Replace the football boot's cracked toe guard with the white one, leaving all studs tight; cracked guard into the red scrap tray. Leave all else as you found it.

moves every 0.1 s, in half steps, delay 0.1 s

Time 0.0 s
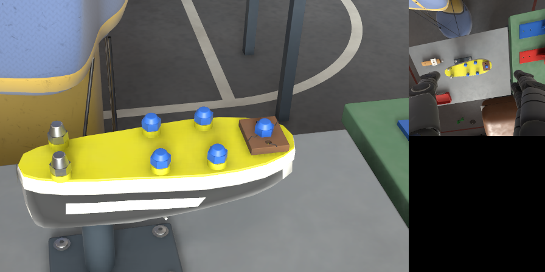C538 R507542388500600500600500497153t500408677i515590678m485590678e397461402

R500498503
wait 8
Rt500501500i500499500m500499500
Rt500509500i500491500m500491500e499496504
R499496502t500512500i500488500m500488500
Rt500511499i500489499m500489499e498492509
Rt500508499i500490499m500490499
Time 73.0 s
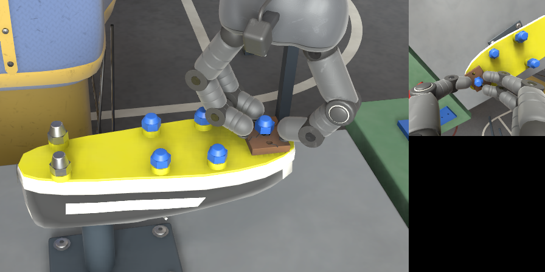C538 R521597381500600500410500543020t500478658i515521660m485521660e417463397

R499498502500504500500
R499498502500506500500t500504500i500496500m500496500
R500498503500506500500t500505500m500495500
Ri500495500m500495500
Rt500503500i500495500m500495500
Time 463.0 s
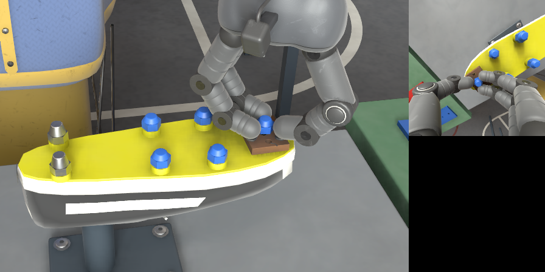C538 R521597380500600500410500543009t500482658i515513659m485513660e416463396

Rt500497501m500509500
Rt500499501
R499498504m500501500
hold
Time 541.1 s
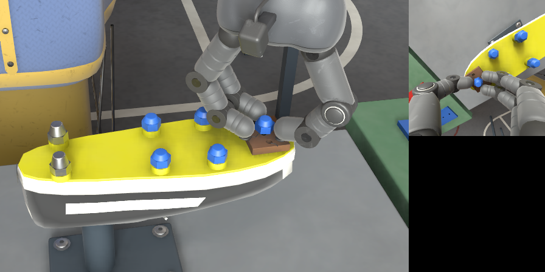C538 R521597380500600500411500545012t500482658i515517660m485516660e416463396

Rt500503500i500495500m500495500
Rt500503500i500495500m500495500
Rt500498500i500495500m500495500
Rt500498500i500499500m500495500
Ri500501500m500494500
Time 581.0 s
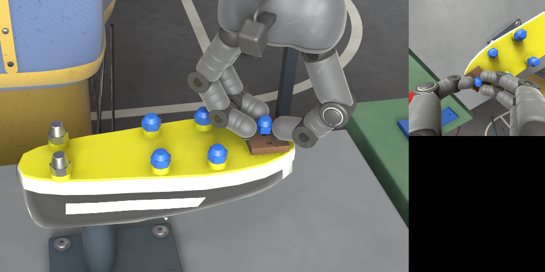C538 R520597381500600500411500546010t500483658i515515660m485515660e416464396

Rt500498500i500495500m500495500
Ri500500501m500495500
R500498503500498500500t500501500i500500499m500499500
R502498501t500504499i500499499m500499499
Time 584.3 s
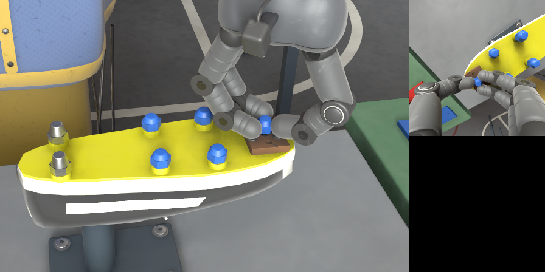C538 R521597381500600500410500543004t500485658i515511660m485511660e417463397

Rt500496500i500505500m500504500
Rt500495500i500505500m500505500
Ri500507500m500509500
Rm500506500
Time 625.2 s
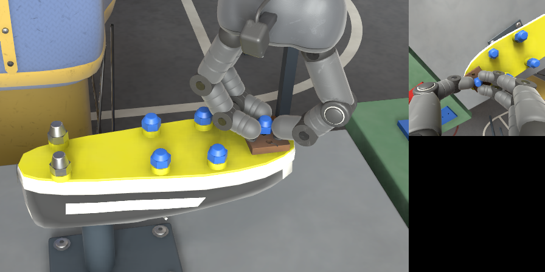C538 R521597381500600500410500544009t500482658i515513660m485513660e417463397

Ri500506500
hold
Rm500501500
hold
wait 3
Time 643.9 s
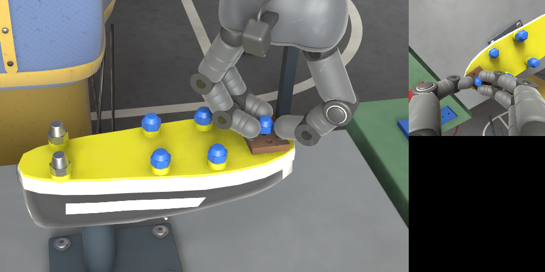C538 R521597381500600500410500544010t500481658i515514660m485513660e417464396

Rt500498500i500506500
Rm500505500
Ri500501500m500501500
Rm500499500
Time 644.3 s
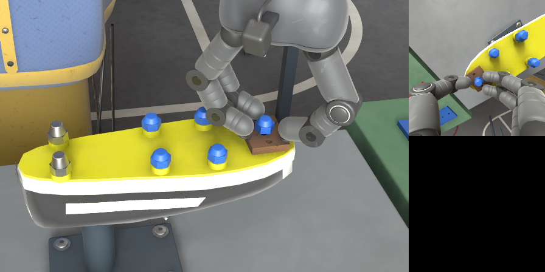C538 R521597381500600500410500544021t500478658i515521660m485521660e417464396

hold
R498498503
R498498503500502500500t500504500i500496500m500496500
Rt500505500i500495500m500495500
R499498502i500495500m500495500
Rt500503500i500495500m500495500
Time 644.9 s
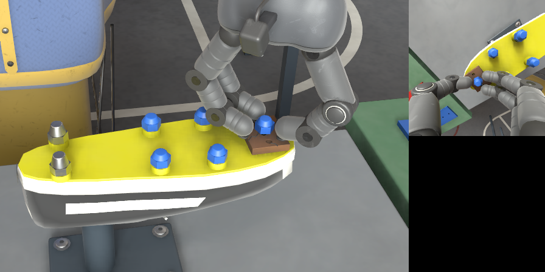C538 R520597381500600500410500545014t500481658i515517660m485517660e416464396

Rt500503500i500495500m500495500
Rt500503500i500495500m500495500
Rt500498500i500495500m500495500
Ri500495500m500494500
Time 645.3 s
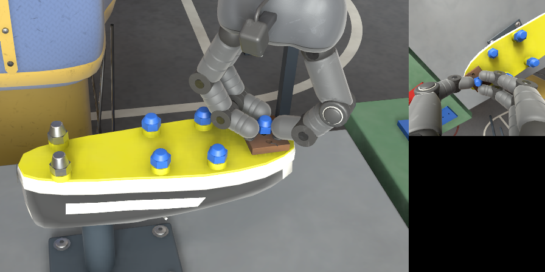C538 R520597381500600500410500544006t500483659i515512661m485512661e416464396

Rt500501499i500499499m500499499
Rt500504498i500499498m500499498
R502498501498498499500t500506497i500498497m500498497
Rt500504498i500498498m500497498
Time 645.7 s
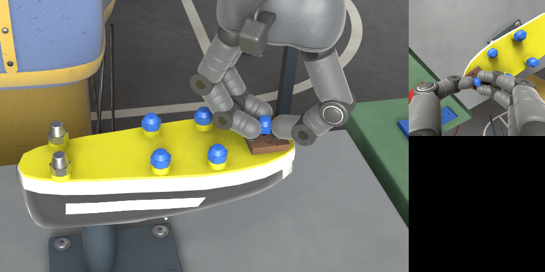C538 R520597381500600500410500544004t500484658i515510660m485511660e416463396

R499496502500498500500t500500501i500499500m500499500
Rt500497501i500501501m500501501
Rt500496501i500502501m500502501
Rt500495500i500504500m500503500
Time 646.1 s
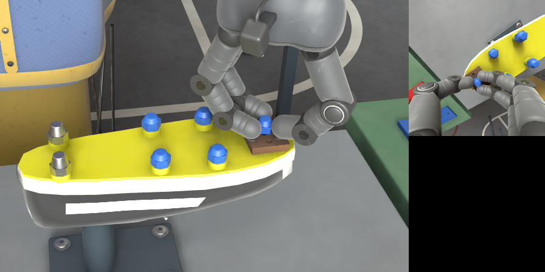C538 R520597381500600500410500543007t500482659i515511660m485512661e416463396

Rt500495500i500505500m500505500
Ri500509500m500510500
Rt500499500i500507500m500509499
Rm500505500
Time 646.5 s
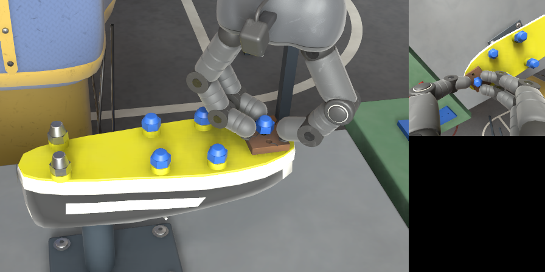C538 R520597381500600500410500543020t500477659i515519660m485520660e416463396

Rm500501500
Rm500499500
hold
R502498501500502500500
R502498501500506500500t500505500i500496500m500496500
Ri500495500m500495500
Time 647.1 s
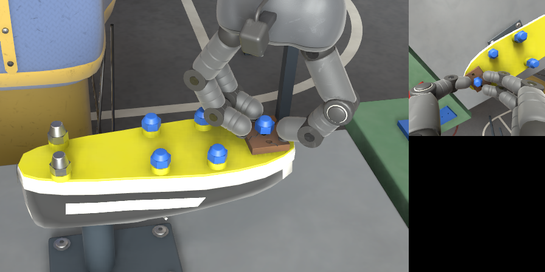C538 R520597381500600500410500544021t500477659i515521660m485521660e416463396

R500500503t500505500i500495500m500495500
Rt500503500i500495500m500495500
Rt500503500i500495500m500495500
Rt500503500i500495500m500495500
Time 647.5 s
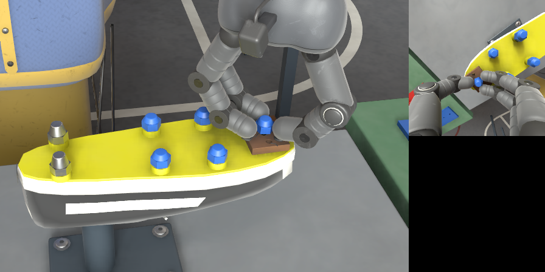C538 R521597381500600500411500546010t500483659i515515660m485515660e416464396

Rt500504500i500495500m500495500
Rt500499500i500499500m500494500
Rt500500499i500499499m500499499
R500498503499498502500t500502498i500498498m500498498
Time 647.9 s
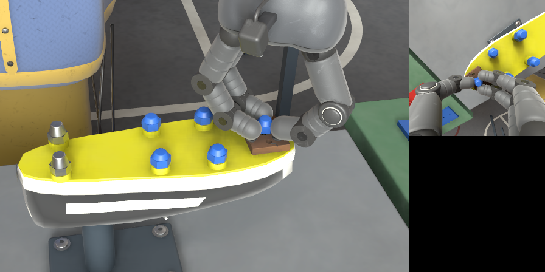C538 R521597381500600500411500546005t500484659i515512661m485511661e416464396

R500498503499496502500t500505497i500496498m500498497
R500498503500496500500t500504498i500498498m500498498
Rt500501500i500499500m500499500
Rt500498501i500501501m500501501
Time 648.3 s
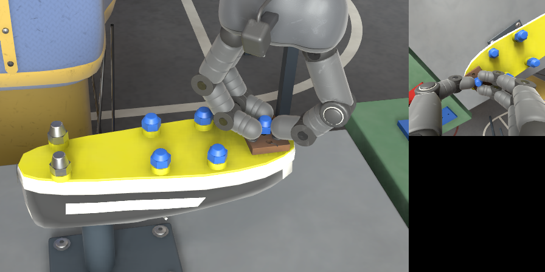C538 R521597381500600500410500544004t500485658i515511660m485511660e417464396

Rt500496501i500503501m500502501
Rt500495500i500504500m500504500
Rt500495500i500505500m500505500
Ri500508499m500509499
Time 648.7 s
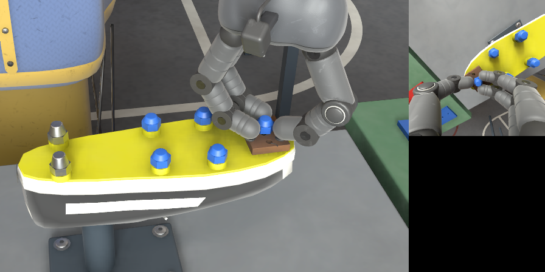C538 R521597381500600500410500544010t500481659i515514661m485513661e417464396

Rm500506500
Ri500504500m500504500
Ri500501500m500501500
hold
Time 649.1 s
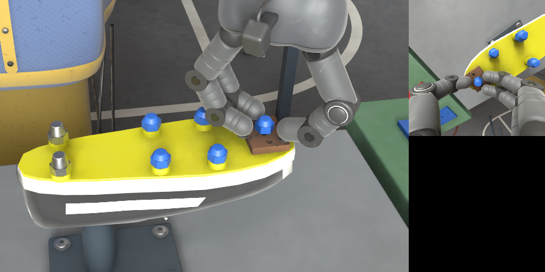C538 R521597381500600500410500544020t500478659i515521660m485521660e417464396

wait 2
R500498500500502500500t500505500i500496500m500495500
R500498500500504500500t500506500i500495500
Ri500495500m500495500
Rt500504500i500495500m500495500
Rt500503500i500495500m500495500
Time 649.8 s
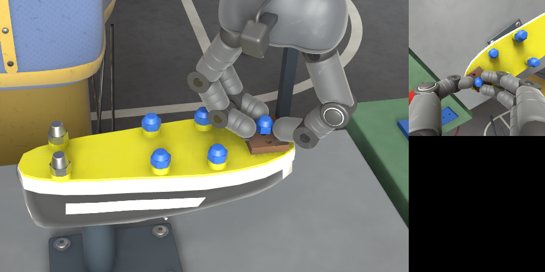C538 R521597380500600500411500545011t500483659i515517660m485516660e417464396

Rt500503500i500495500m500495500
Rt500498499i500495500m500494499
Ri500499500m500494499
Rt500502499m500498499
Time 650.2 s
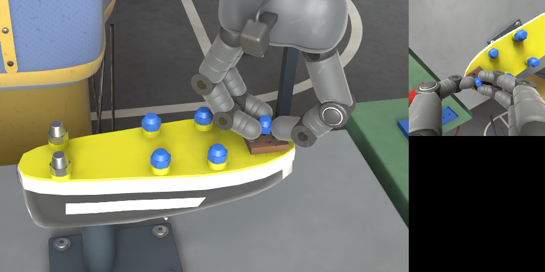C538 R520597381500600500411500545006t500483659i515511660m485511661e417464396

R502498501500498500500t500505498i500498498m500498498
R502498501t500506497i500497498m500497497
R500498503500498500500t500503498i500498499m500497498
R499496502498498499500t500500499i500499500m500499500
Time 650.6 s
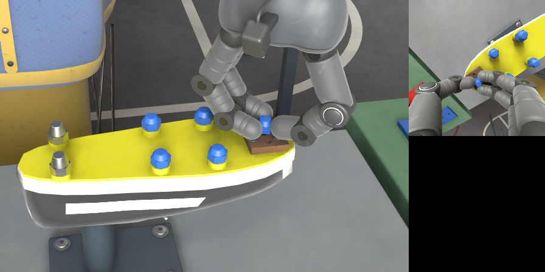C538 R521597381500600500410500544004t500485658i515511660m485512660e417464396

R499496502t500498501i500501501m500501501
Rt500497500i500503500m500502500
Rt500496500i500504500m500504500
Rt500495500i500505500m500505500
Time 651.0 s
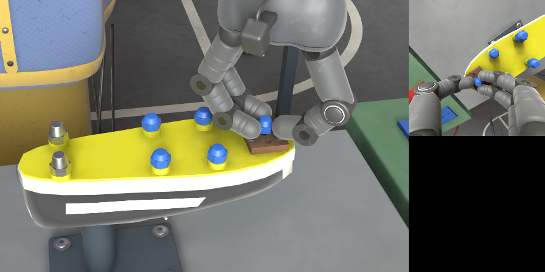C538 R521597381500600500410500543009t500482658i515513660m485514661e416463396

Rt500495500i500508500m500509499
Rt500497500i500506500
Rt500499500m500504500
Ri500501500m500501500
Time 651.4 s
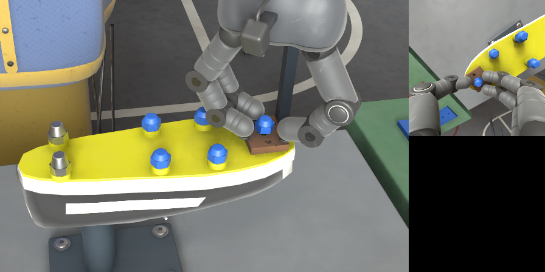C538 R521597380500600500410500544021t500478659i515521660m485522660e416463396

Rm500499500
hold
R500498503500502500500
R500498503500504500500t500504500i500495500m500496500
Rt500505500m500495500
Ri500495500m500495500
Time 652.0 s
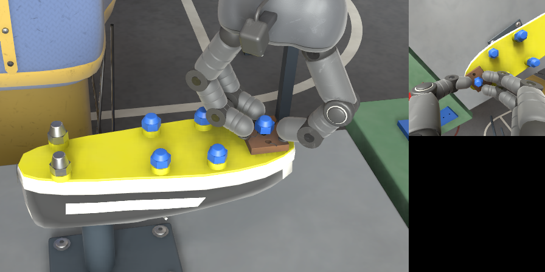C538 R521597381500600500411500545015t500481659i515517660m485518660e416464396

Rt500504500i500495500m500495500
Rt500503500i500495500m500495500
Rt500503500i500495500m500495500
Rt500501500i500494500m500495500
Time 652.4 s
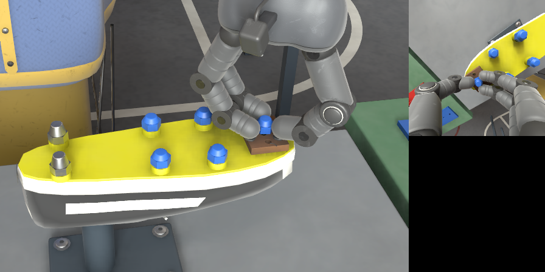C538 R521597381500600500411500545005t500484659i515511661m485512661e416464396

Rt500499500i500500499m500494500
Rt500500499i500499499m500497499
R500500503500498500500t500503498i500498498m500499498
Rt500505497i500496498m500498497
R500498503500498500500t500504499i500497499m500498499
R500498503500498500500t500501500i500499500m500499500
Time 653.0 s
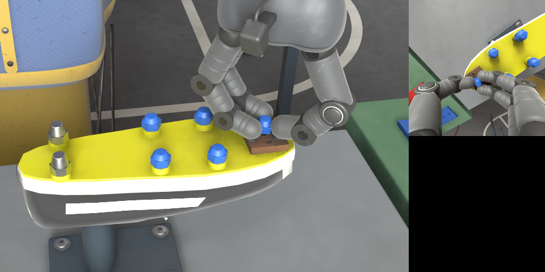C538 R521597381500600500410500544004t500485658i515511660m485511660e416464396

Rt500498500i500501500m500500501
Rt500496500i500503500m500502500
Rt500495500i500504500m500503500
Rt500495500i500505500m500505500
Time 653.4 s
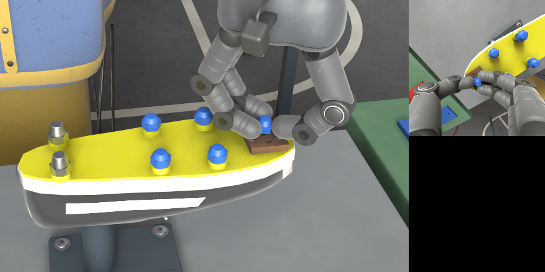C538 R521597381500600500410500543007t500483658i515512660m485512661e416464396

R499498502t500496500i500509500m500510500
Rt500498500i500507500m500507500
Ri500504500
Rm500501500
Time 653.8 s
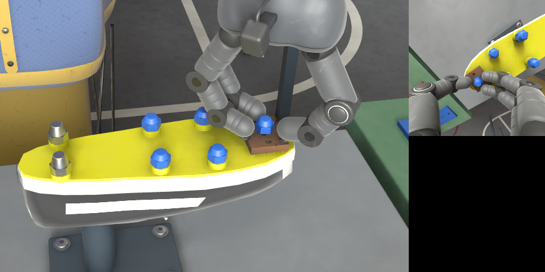C538 R521597381500600500410500543020t500478658i515520660m485520661e416464396

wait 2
R500498503500502500500
R500498500t500505500i500495500m500495500
R500498500499502502500m500494500
Rt500505500i500495500
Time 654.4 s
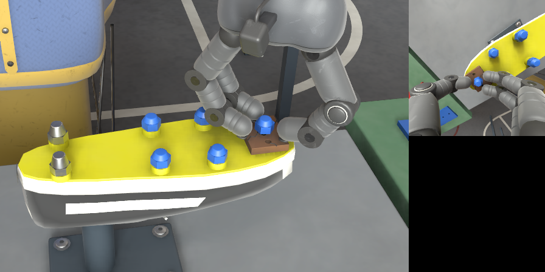C538 R521597380500600500410500544017t500480658i515519660m485519661e417464396

R499498504500502500500t500503500i500495499m500494499
Rt500503500i500495499m500494499
Rt500503500i500495500m500495500
Rt500498500i500495500m500495500
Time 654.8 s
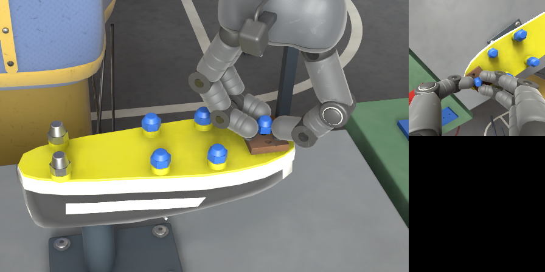C538 R520597381500600500411500545007t500484659i515514660m485513660e416464396

Ri500495501m500495500
R502498501500498500500t500501499i500500499m500499499
R502498501t500505498i500500499m500499498
R502498501500498500500t500506497i500498497m500497497
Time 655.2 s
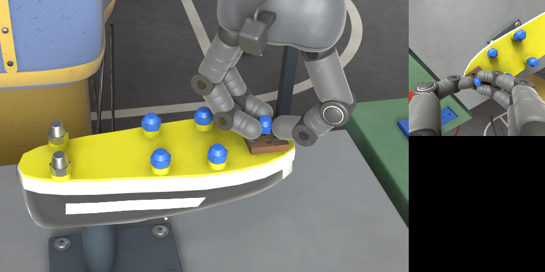C538 R520597381500600500411500545005t500484658i515511660m485511661e417464396

R502498501500496500500t500504498i500498498m500497498
Rt500499500i500499500m500499500
Rt500497501i500501501m500501501
Rt500496501i500502501m500502501
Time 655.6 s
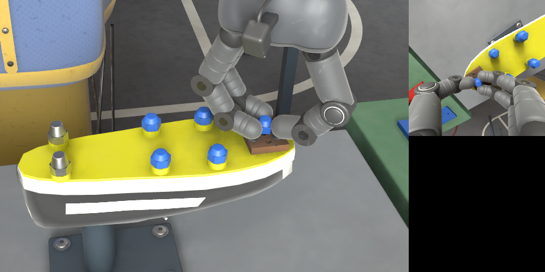C538 R521597381500600500410500543005t500484658i515511660m485512661e417464396

R499498502t500495500i500504500m500503500
Rt500495500i500505500m500505500
Rt500496500i500509500m500510499
Rt500499500i500506500m500509499
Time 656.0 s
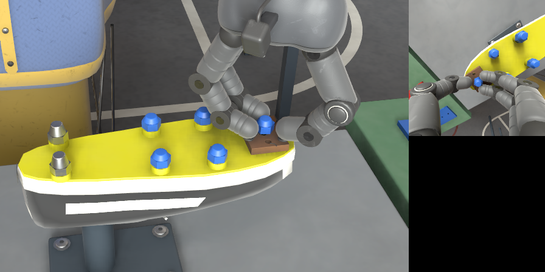C538 R521597381500600500410500543015t500479658i515515660m485516661e417464396

Rm500504499
hold
Rm500499500
Rm500499500
R500498503500502500500
R500498503500504500500t500504500i500495500m500496500
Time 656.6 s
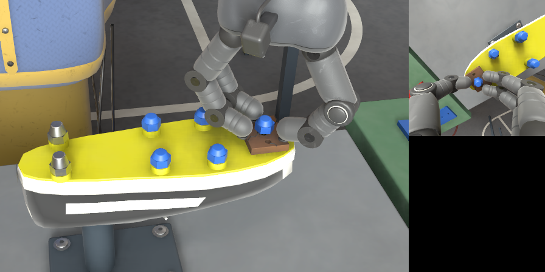C538 R521597381500600500410500544020t500478658i515520660m485521660e417464396

R500498503500504500500t500505500m500495500
Ri500495500m500495500
Rt500503500i500495500m500495500
Rt500503500i500495500m500495500
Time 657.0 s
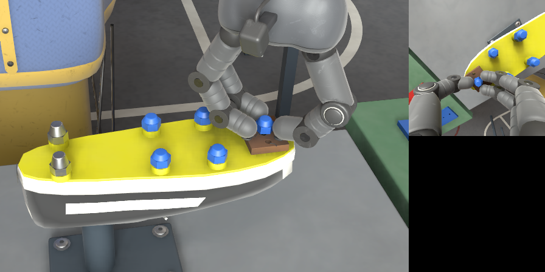C538 R521597381500600500411500545010t500483658i515515660m485516660e416464396

Rt500503500i500495500m500495500
Rt500499500i500495500m500495500
Ri500500499m500495500
Rm500495500
R502498501500498500500t500503499i500498499m500499499
